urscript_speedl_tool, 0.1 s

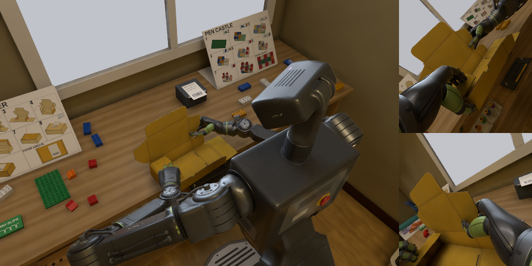R -34 980 898, -81 26 -52, -57 -24 78, 0, tips 17 49 120, 20 61 125, 6 59 125, -12 56 122, -28 58 109. L -98 1010 679, -11 93 34, 6 35 -93, 67, tips 15 -7 125, 21 -89 125, 4 -89 125, -12 -87 122, -27 -88 109. Base. Camera 1082, 0 73 68, 100 0 0

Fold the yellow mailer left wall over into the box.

speedl(in_tool([0.000, 0.000, 0.000, 0.00, 0.00, 0.00]), a=5) # right
rq_move(255) # right
set_thumb([0.000, 0.000, 0.000]) # right
set_index([0.000, 0.000, 0.000]) # right
set_middle([0.000, 0.000, 0.000]) # right
set_ring([0.000, 0.000, 0.000]) # right
set_little([0.000, 0.000, 0.000]) # right
speedl(in_tool([-0.009, 0.012, 0.000, -0.10, 0.11, 0.31]), a=5) # left
rq_move(56) # left
set_thumb([0.000, 0.023, 0.000]) # left
set_index([-0.001, -0.032, 0.000]) # left
set_middle([0.002, -0.028, 0.003]) # left
set_ring([0.000, -0.030, 0.000]) # left
set_little([-0.001, -0.029, -0.010]) # left
set_base([0.000, 0.000, 0.00])
